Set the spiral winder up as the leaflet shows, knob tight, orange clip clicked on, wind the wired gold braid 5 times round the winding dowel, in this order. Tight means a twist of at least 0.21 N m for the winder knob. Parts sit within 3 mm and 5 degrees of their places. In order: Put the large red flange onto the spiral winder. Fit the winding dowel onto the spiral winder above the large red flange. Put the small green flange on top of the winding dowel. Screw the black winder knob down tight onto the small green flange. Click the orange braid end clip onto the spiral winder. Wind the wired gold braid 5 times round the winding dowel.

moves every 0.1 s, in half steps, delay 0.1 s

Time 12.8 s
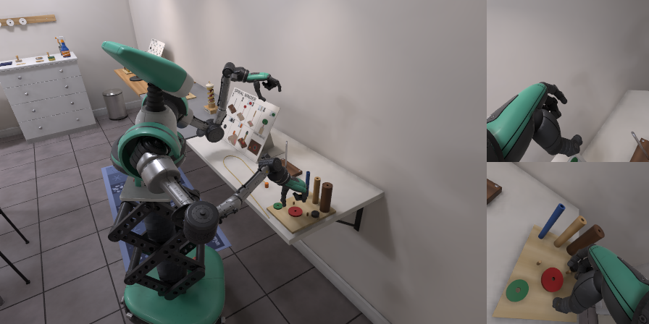C531 R542689491500600500596500527044t515506625i515587626m506544575r490540567l478539560e465646417 L527621594548587491413548507043t515493620i515413621m506457575r490460566l479461560e455669614

L482540478516528520500
L481538479514526520500e491494518
L485532481511522516500e488490525
L489524488509516513500e488490525
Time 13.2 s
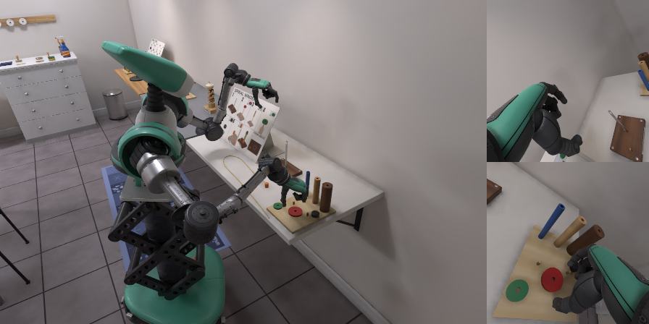C531 R542689491500600500596500527044t515506625i515587626m506544575r490540567l478539560e465646417 L523630590534594494410534528043t515493620i515413621m506457575r490460566l479461560e453668618

L494512495
hold
L499500498500500500500
hold
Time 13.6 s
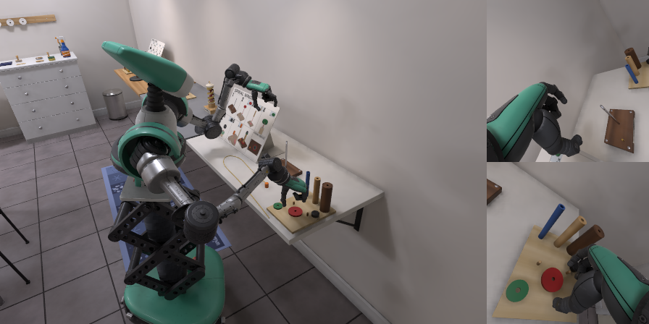C531 R542689491500600500596500527044t515506625i515587626m506544575r490540567l478539560e465646417 L522631590531595494410531532043t515493620i515413621m506457575r490460566l479461560e452667619

R500500500
R502510503
R506524508
R508534512500498500500
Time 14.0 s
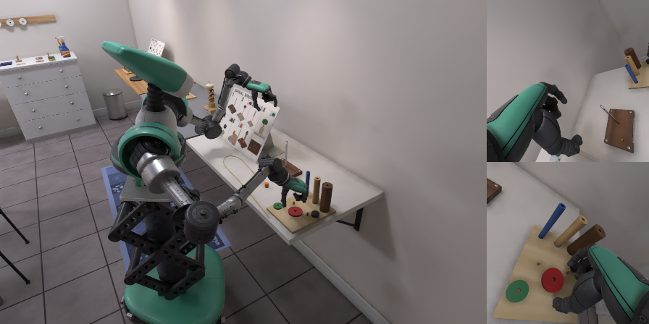C531 R542692492500600500596500527044t515506625i515587626m506544575r490540567l478539560e466647418 L522631589531595495410531532043t515493620i515413621m506457575r490460566l479461560e452667619

R508538512
R507534507
R502528503
R501514502
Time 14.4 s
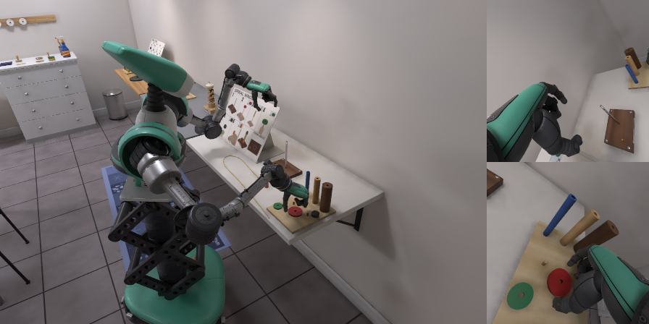C531 R544699494500600500596500528044t515506625i515587626m506544575r490540567l478539560e466650420 L522631590531595495410531532043t515493620i515413621m506457575r490460566l479461560e452667619

hold
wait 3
R497500499
R497504499
R499508498499500498500
